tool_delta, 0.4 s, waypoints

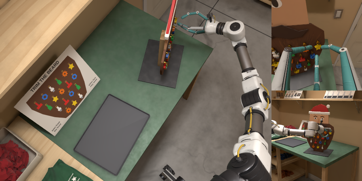R 209 1155 865, -81 36 46, 59 47 66, 38, tips 0 -25 199, 22 13 199, -22 13 199. Base. Camera 1415, -3 93 38, 100 3 0

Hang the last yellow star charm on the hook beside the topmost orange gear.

R423459407516515498499t500501500i500500500m500500500 B500500500
